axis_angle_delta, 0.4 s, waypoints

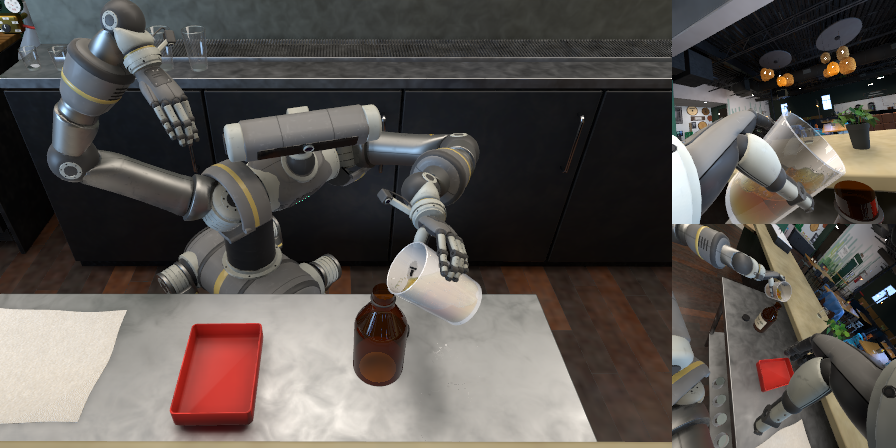R 311 -301 380, 0 0 -100, 100 0 0, 81, tips 13 -10 103, 18 89 104, 3 90 105, -11 90 102, -24 88 86. L 801 -164 248, 37 -75 -54, -76 9 -65, 81, tips 12 11 103, 17 -90 104, 3 -85 106, -11 -84 103, -23 -88 85. Camera 1132 -704 838, -56 55 -62, 71 71 0

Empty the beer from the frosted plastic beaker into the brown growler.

right position: 0.0 0.0 0.0
left position: 0.0 0.0 0.1; rotation: 0.36 -0.93 -0.08 0.2; gripper: 7.1; thumb: 0.0 -4.8 0.1; index: 0.0 1.9 0.5; middle: 0.1 1.7 -0.1; ring: 0.1 0.5 0.1; little: 0.0 0.1 0.0
